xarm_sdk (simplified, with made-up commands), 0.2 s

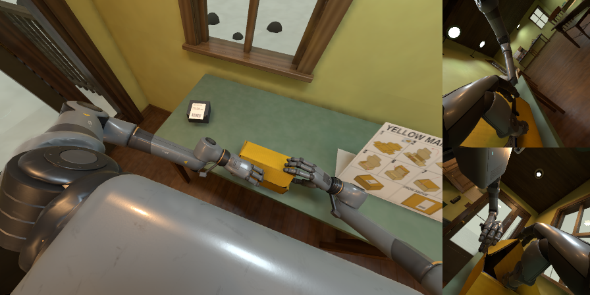R 395 -158 127, 7 86 -50, 4 50 86, 74, tips 17 5 124, 28 95 125, 6 95 124, -17 95 121. L 328 -15 101, 15 -49 -86, 19 87 -47, 55, tips 17 -14 124, 27 -85 125, 6 -85 125, -16 -84 121. Base. Head 21 60. Camera 110 24 686, 47 18 -87, 36 -93 0
right.set_servo_cartesian([394.6, -158.4, 126.7, 120.1, 0.0, 175.5])
right.set_gripper_position(653)
right.move_thumb(17.3, 4.6, 123.9)
right.move_index(28.0, 95.1, 124.6)
right.move_middle(5.6, 94.6, 124.3)
right.move_ring(-16.9, 95.0, 121.3)
left.set_servo_cartesian([328.4, -15.1, 101.0, -151.5, 12.6, 174.7])
left.set_gripper_position(485)
left.move_thumb(17.2, -13.8, 123.5)
left.move_index(27.0, -84.8, 124.7)
left.move_middle(5.6, -85.3, 124.6)
left.move_ring(-15.9, -84.3, 120.6)
base.move(0.0, 0.0, 0.0)
head.move(21.1, 60.1)

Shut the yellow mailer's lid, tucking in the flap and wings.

right.set_servo_cartesian([395.2, -155.8, 121.2, 122.0, 0.0, 175.5])
right.set_gripper_position(775)
right.move_thumb(16.3, -9.8, 122.0)
right.move_index(28.0, 95.2, 124.7)
right.move_middle(5.6, 94.7, 124.2)
right.move_ring(-17.1, 95.2, 121.3)
left.set_servo_cartesian([340.7, -16.6, 92.2, -151.7, 12.5, 174.8])
left.set_gripper_position(480)
left.move_thumb(17.1, -13.4, 123.0)
left.move_index(27.1, -84.6, 124.7)
left.move_middle(5.6, -86.0, 124.5)
left.move_ring(-16.0, -83.3, 120.6)
